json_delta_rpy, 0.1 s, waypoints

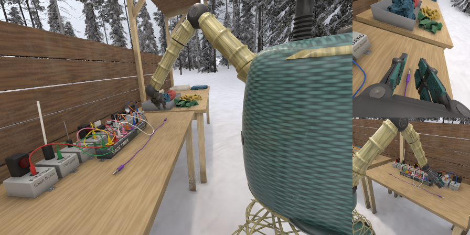R 717 -615 128, 8 -82 -57, -100 -9 -3, 30. Base. Camera 251 591 368, 28 -92 -26, -96 -26 -9

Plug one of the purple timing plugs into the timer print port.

{"arm": {"position": {"x": -5.4, "y": -3.3, "z": -57.2}, "rotation": {"roll": -7.0, "pitch": 0.9, "yaw": 0.5}}}
